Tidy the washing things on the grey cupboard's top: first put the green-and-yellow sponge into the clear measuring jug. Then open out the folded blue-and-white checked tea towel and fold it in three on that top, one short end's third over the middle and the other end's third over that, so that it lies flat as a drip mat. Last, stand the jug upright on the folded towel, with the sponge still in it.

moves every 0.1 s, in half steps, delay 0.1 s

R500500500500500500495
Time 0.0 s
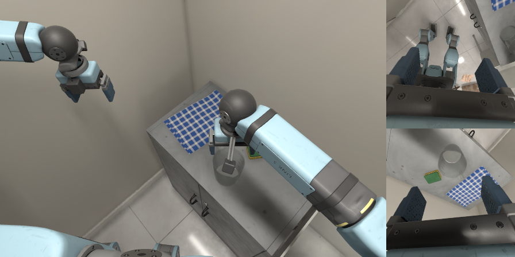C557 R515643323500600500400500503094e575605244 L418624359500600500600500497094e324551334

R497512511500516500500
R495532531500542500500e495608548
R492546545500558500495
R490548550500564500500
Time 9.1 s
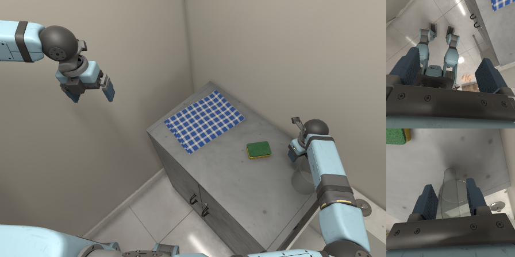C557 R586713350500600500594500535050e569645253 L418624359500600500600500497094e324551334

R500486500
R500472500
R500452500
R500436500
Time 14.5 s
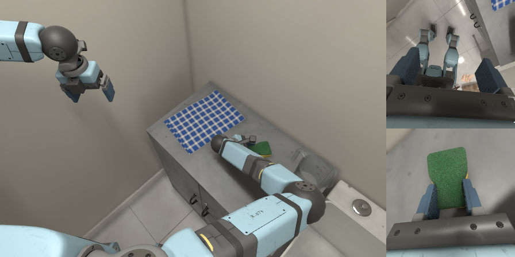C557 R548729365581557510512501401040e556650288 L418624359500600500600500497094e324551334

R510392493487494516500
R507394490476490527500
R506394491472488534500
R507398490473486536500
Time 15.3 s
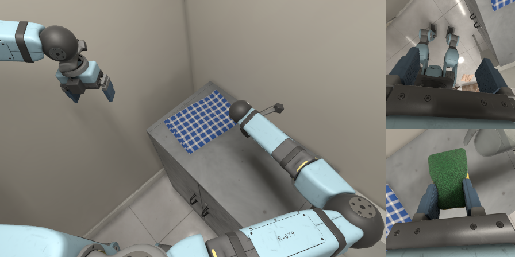C557 R552688360553585500532480407040e570627272 L418624359500600500600500497094e324551334

R555468456480480537500
R565482449483480537500
R573494440485480538500
R579502437486480537500
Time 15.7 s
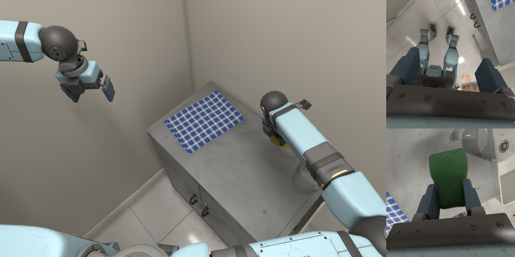C557 R566680349524597491554479418040e575616254 L418624359500600500600500497094e324551334

R582506434488480538500
R580506436489478540500
R580504436492478540500
R576504440495480537500
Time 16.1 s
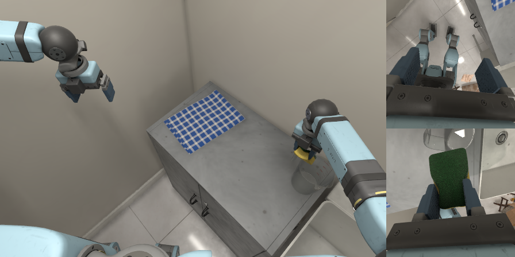C557 R583681335496599484571491430040e575611244 L418624359500600500600500497094e324551334

R545502463497488523500
R515500487
hold
hold
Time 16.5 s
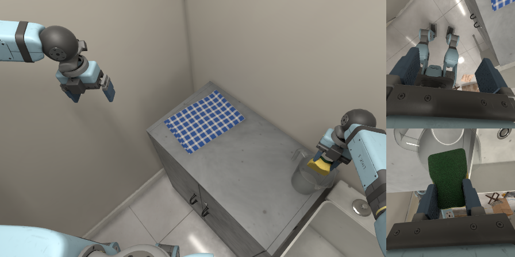C557 R592681328484597482576501435040e575610243 L418624359500600500600500497094e324551334

hold
hold
R500542500
R499580501
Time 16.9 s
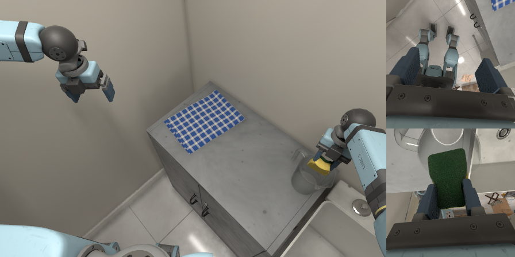C557 R592682328484597482576500435040e575610244 L418624359500600500600500497094e324551334

R499582501
R500566500
R500556500
R499554499
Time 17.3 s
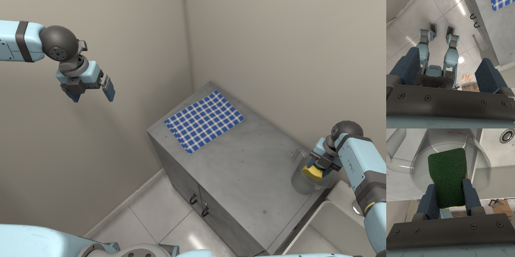C557 R592697328484597481576500435040e575614247 L418624359500600500600500497094e324551334

R499552499
R500546500500500500522
R501530501
hold
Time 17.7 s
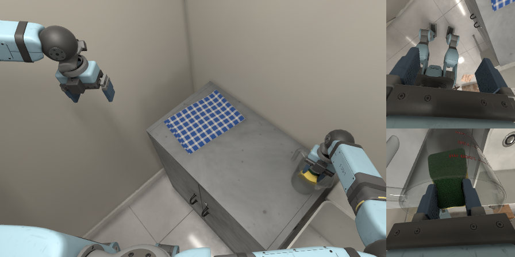C557 R591709328484597481576500435044e575618251 L418624359500600500600500497094e324551334

hold
hold
hold
hold
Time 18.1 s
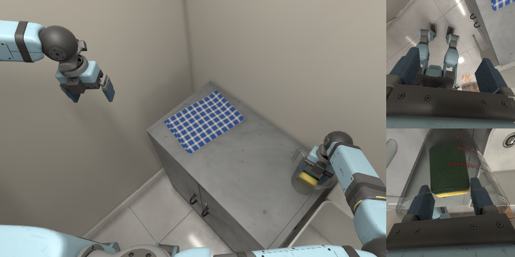C557 R592710328484597481576500435062e575618251 L417624359500600500600500497094e324551334

hold
hold
hold
R500462500
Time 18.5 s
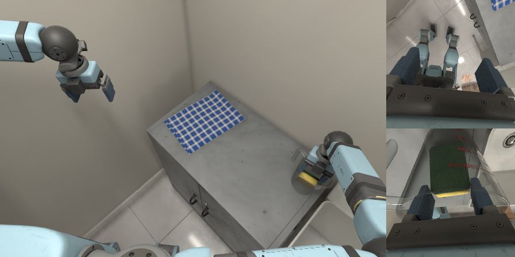C557 R592710328484597481576500435062e575618251 L418624359500600500600500497094e324551334

R500424500
R499408499
R494408500
R492404503
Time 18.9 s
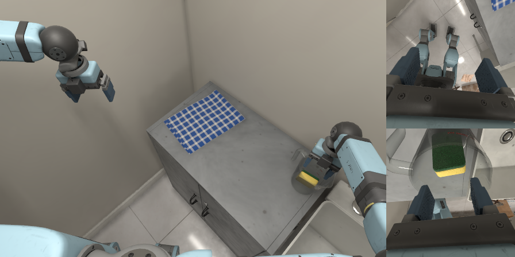C557 R591691328484597482576500435062e575612246 L417624359500600500600500497094e324551334

R484402504
R470412513
R458426520
R444444531501502499500
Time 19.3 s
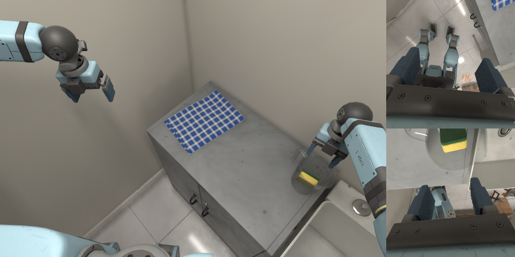C557 R585672331484597482576500435062e575609242 L418624359500600500600500497094e324551334

R432460540503504497500
R421476546503504497500
R415486549503504497500
R411490553503506497500e499520547
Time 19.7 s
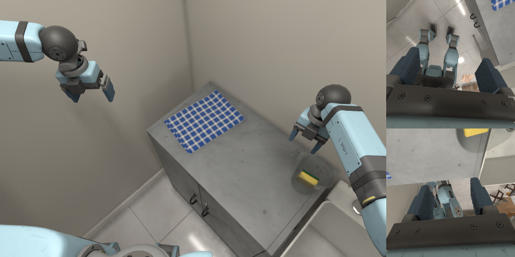C557 R571666339486598484574499433062e575611245 L418624359500600500600500497094e324551334

R410490554503506497500e496518552
R408490556503504497500e495518557
R408492556503504497500
R410490554503506497500
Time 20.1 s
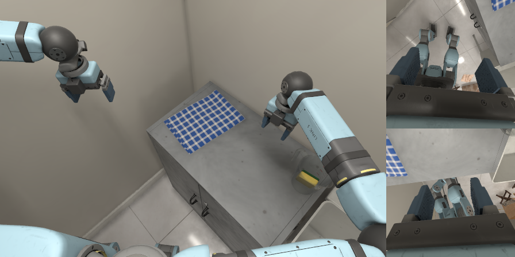C557 R548663352489598487571499430062e574616260 L418624359500600500600500497094e324551334

R410490554503506497500
R410490554506506497500
R410492554506504497500
R410492554503504497500
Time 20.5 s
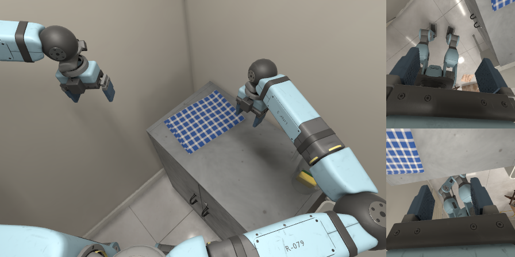C557 R528661364491599490568499427062e569621276 L418624359500600500600500497094e324551334

R410490554503506497500
R410490554504506496500
R408492553504504496500
R408490553503504497500e455508577
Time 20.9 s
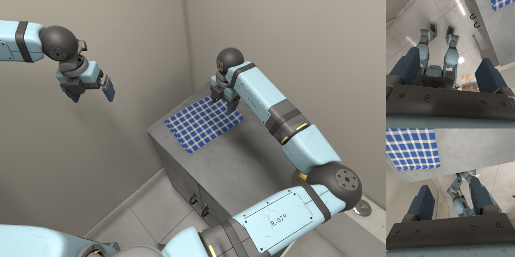C557 R510659375493599493566499424062e563624289 L418624359500600500600500497094e324551334

R410490554503506497500e450500580
R410490554504506496500
R408492553506504497500
R410490554504504499500
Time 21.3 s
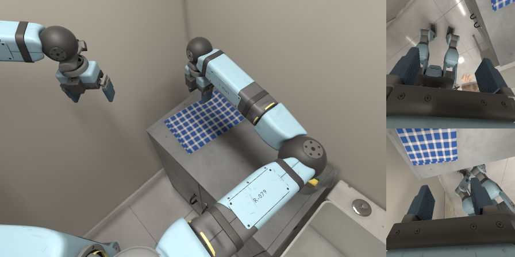C557 R490657387496600495562499422062e552626307 L418624359500600500600500497094e324551334

R410490554503506497500
R410490554504506496500
R410490554504504496500
R408492553504504496500
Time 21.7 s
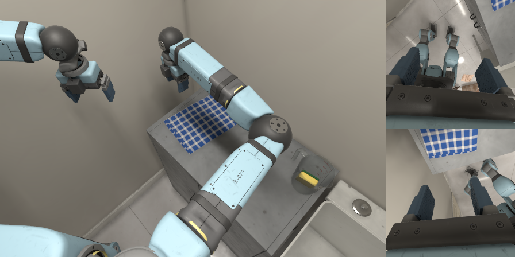C557 R470655399498600498559499420062e537626323 L418624359500600500600500497094e324551334

R415492549503506497500
R448494530
R485498510503500500500
hold
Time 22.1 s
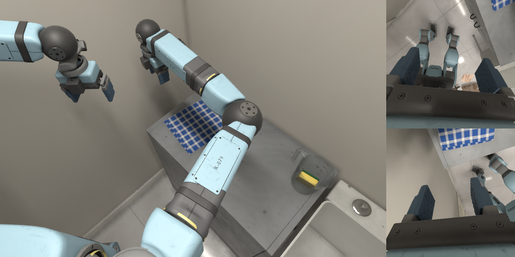C557 R455653408500600500557500418062e521624334 L417624359500600500600500497094e324551334

hold
hold
R499500501
hold
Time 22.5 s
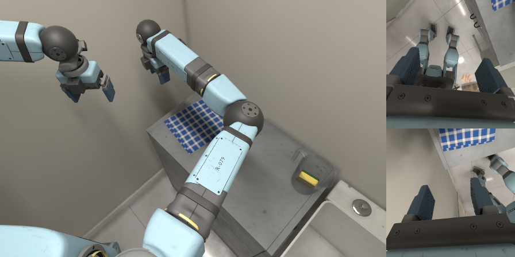C557 R456653407500600500557500418062e522624334 L417624359500600500600500497094e324551334

R499500501
hold
hold
hold
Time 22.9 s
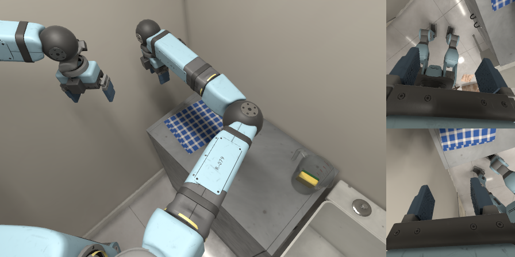C557 R456654408500600500557500418062e521624334 L418624359500600500600500497094e324551334

R500500500
R500504500 L500504500
R501512499e500512500 L500512500e500512500
R500522500e500522500 L500522500e500522500
R501532501e500532500 L500532500e500532500
R500538503e500536500 L501538501e500538500
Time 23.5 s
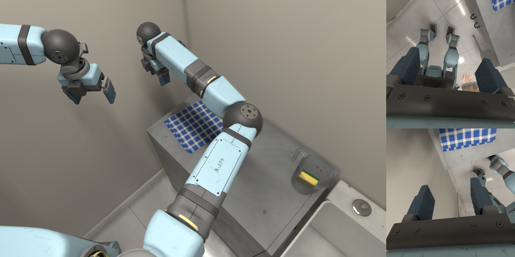C557 R456657408500600500557500418062e522629334 L418628359500600500600500497094e324555334

R500546500e500542500 L500546500e501542501
R500548500e500544500 L500548500e500542503
R500544500e500542500 L500544500e501540501
R500540500e500538500 L500540500e500540500
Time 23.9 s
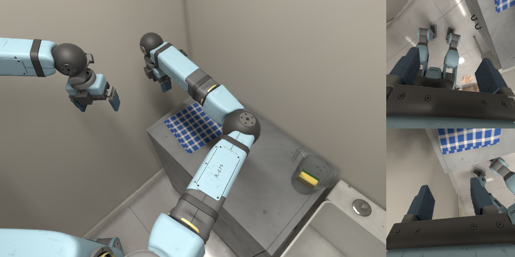C557 R456666408500600500557500418062e522636334 L418637359500600500600500497094e325562335

R500538500e500538500 L500538500e500540500
R500540500e500540500 L500538500e500540500
R500542500e500540500 L500540500e500540500
R500540500e500540500 L500540500e500540500
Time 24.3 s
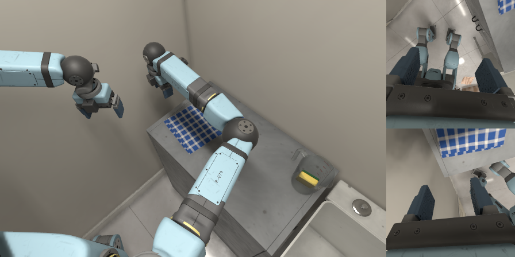C557 R456675408500600500557500418062e522644334 L418645359500600500600500497094e325571335

R500536500e500538500 L500538500e500538500
R500534500e500538500 L500536500e500538500
R500540500e500540500 L500538500e500540500
R500542500e500540500 L500540500e500540500
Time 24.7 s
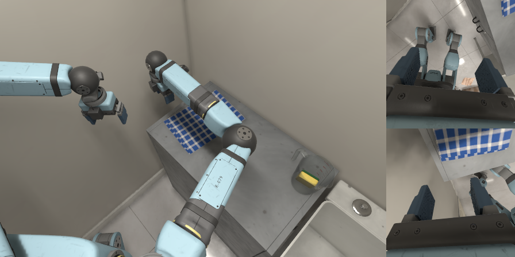C557 R456684408500600500557500418062e522655334 L418655359500600500600500497094e325582335

R500538500e500538500 L500538500e500538500
R500534500e500536500 L500536500e500538500
R500538500e500540500 L500540500e500540500
R500542500e500542500 L500542500e500540500
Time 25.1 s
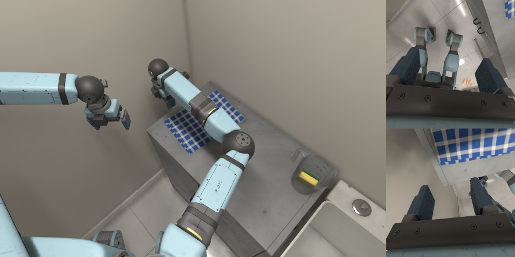C557 R456692408500600500557500418062e522662334 L418663359500600500600500497094e325588335

R500540500e500540500 L500540500e500538500
R500536500e500536500 L500536500e500536500
R500536500e500536500 L500534500e500536500
R500538500e500536500 L500536500e500538500
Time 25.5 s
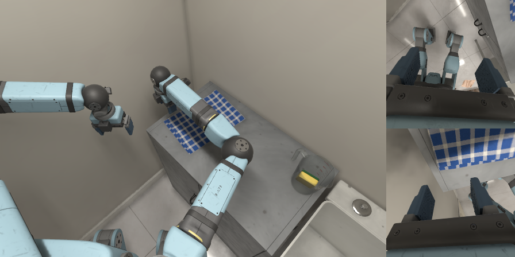C557 R456702408500600500557500418062e522672334 L418672359500600500600500497094e325599335

R500540500e500538500 L500540500e500540500
R500538500e500540500 L500540500e500540500
R500538500e500540500 L500538500e500538500
R500536500e500538500 L500536500e500536500
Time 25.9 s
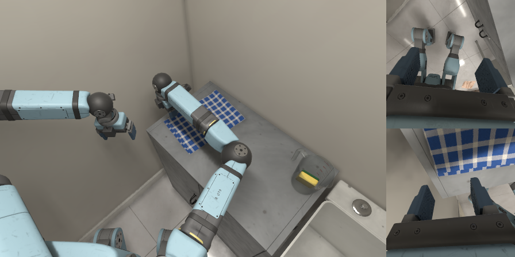C557 R456710408500600500557500418062e522681334 L418681359500600500600500497094e325608335

R500536500e500536500 L500536500e500536500
R500532500e500534500 L500532500e500536497
R500524500e499530501 L500524500e499532496
R500514500e499520501 L500514500e500520497
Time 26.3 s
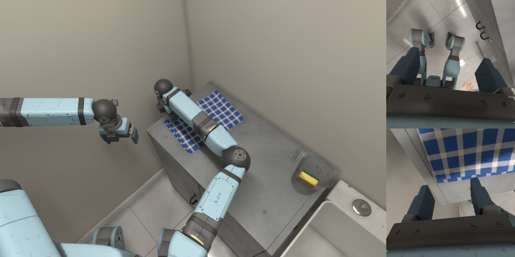C557 R456717408500600500557500418062e522687334 L418688359500600500600500497094e325614335

hold
hold
hold
hold
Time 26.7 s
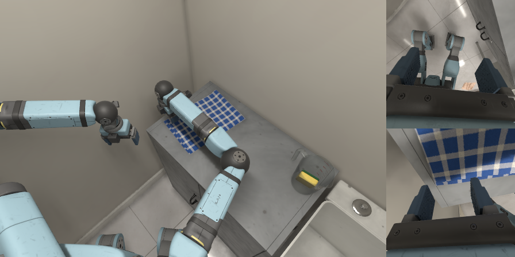C557 R456719408500600500557500418062e522689334 L418689359500600500600500497094e324616334

R494532511500502500500
R492560520
R492558517499502499500
R496542510
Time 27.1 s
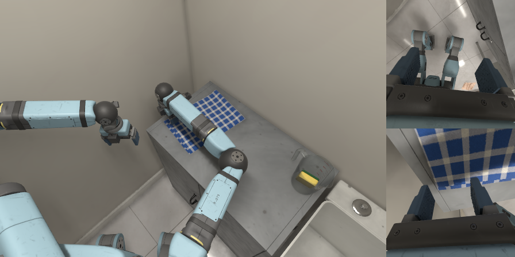C557 R455727410500600500556500417062e519693335 L418690359500600500600500497094e324616334

R497530503
R500524500
R500514500
hold
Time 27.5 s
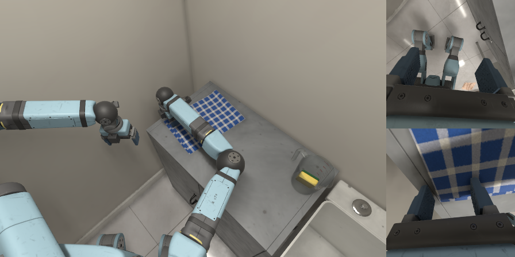C557 R454733411500600499556499417062e518695335 L418689359500600500600500497094e324616334

hold
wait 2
R503500500
hold
hold
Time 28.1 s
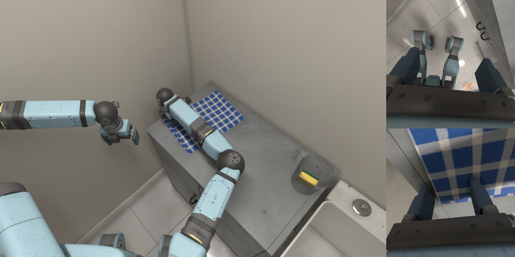C557 R455733411500600500556499417062e518695334 L418690359500600500600500497094e324616334

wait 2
R500502500
R500504500
R500506500
R500508500
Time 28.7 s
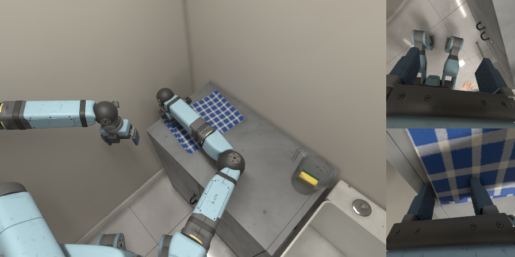C557 R455734411500600500556500417062e518696334 L418690359500600500600500497094e324616334

hold
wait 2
R500500500
R500498500501498501489
R503500497
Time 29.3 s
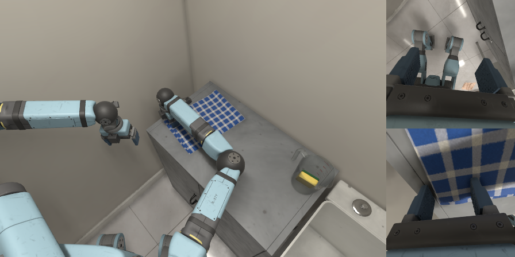C557 R455734411500600499556499417062e518695335 L418690359500600500600500497094e324616334

R504500493503500500479
R506500491
R506500491500500500490
R506500491
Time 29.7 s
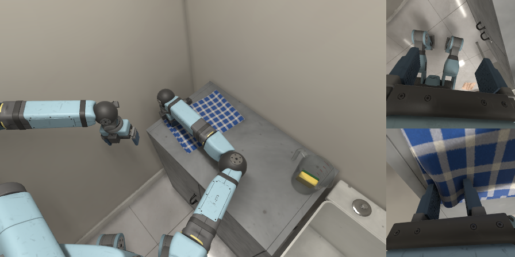C557 R455733410500600501557501418041e520696333 L418690359500600500600500497094e324616334

R506502491500500500490
R507502490
R507500490500500500490
R506500491
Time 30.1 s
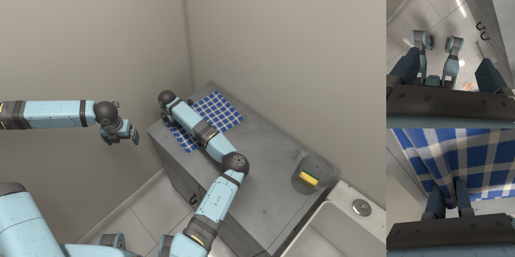C557 R457733408500600501557501418013e523696332 L418690359500600500600500497094e324616334

R506502491500500500493
R506502491500500500493
R506500491500500500494
R504502496500500500494
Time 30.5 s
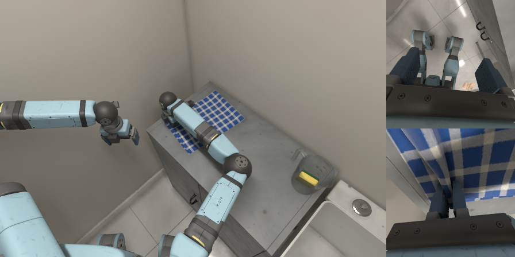C557 R458733406500600501557501418011e525696331 L418690359500600500600500497094e324616334

R501502499500500500495
hold
hold
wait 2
R496500507499500499511
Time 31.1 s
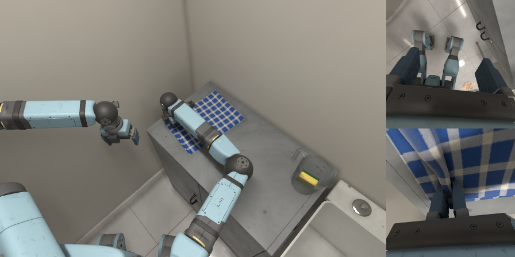C557 R458733405500600501557501418011e525696330 L418690359500600500600500497094e324616334

R490500516499500499524
R489502517500500500500
R490502513501500501513
R492500511
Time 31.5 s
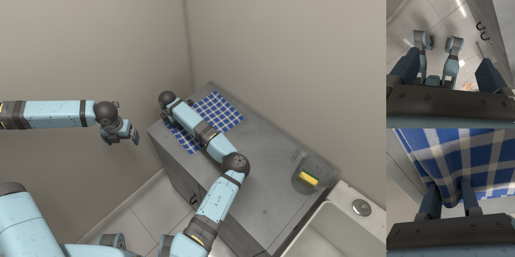C557 R457733408500600500556500417045e521696332 L417690359500600500600500497094e324616334

R492500511500500500512
R493500513
R494500511
R496500507
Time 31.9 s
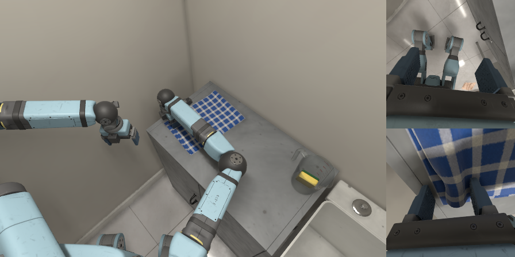C557 R455733411500600500556500417060e519696334 L417690359500600500600500497094e324616334

R497498503
hold
hold
hold
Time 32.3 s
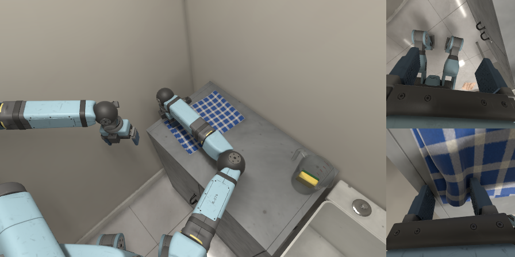C557 R454733411500600501557501418060e518695334 L418690359500600500600500497094e324616334

R499496504
R493492510
R486494520
R482500527
R478504531
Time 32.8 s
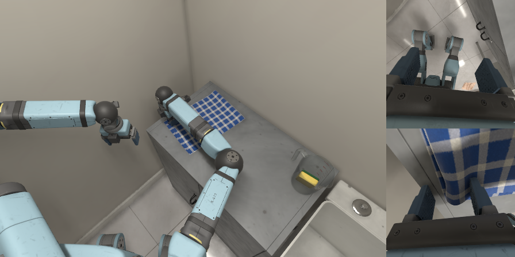C557 R453732414500600501556501417060e516695336 L418690359500600500600500497094e324616334

R478504531
R485498521
R496490507
R511490486
